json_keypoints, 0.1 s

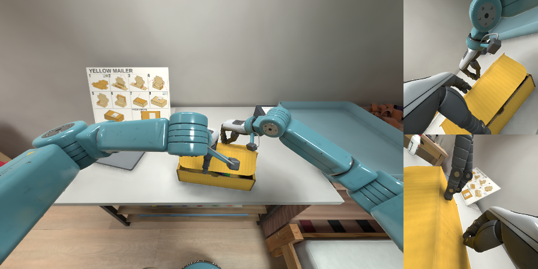R 535 -100 1029, 15 15 -98, 71 67 21, 0, tips 14 42 123, 21 51 126, 4 50 125. L 410 -26 1086, 7 -2 -100, -95 29 -7, 92, tips 15 7 125, 21 -100 126, 4 -101 125. Base. Head 0 42. Camera 133 0 1428, 74 0 -67, 0 -100 0
{"right": {"points": [516.4, -117.4, 1146.2, 527.6, -106.6, 1026.8, 541.9, -93.2, 1031.0], "thumb": [14.3, 42.2, 123.5], "index": [21.3, 51.4, 125.7], "middle": [3.9, 50.2, 125.1]}, "left": {"points": [402.4, -23.8, 1205.5, 356.8, -9.9, 1082.0, 463.6, -42.5, 1089.6], "thumb": [15.2, 6.6, 124.6], "index": [20.6, -99.6, 125.9], "middle": [4.0, -100.9, 125.3]}, "base": [0.0, 0.0, 0.000], "head": [-0.001, 0.734]}

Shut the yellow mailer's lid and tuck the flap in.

{"right": {"points": [512.9, -116.4, 1140.3, 523.6, -105.6, 1020.8, 537.8, -92.2, 1024.9], "thumb": [16.3, 52.2, 120.5], "index": [20.3, 43.4, 122.7], "middle": [4.9, 47.2, 124.1]}, "left": {"points": [406.5, -25.8, 1211.5, 362.3, -12.0, 1087.5, 468.5, -44.4, 1096.1], "thumb": [15.0, 6.5, 124.6], "index": [20.4, -98.7, 126.2], "middle": [4.1, -100.3, 125.2]}, "base": [0.1, 0.0, 0.000], "head": [0.001, 0.735]}
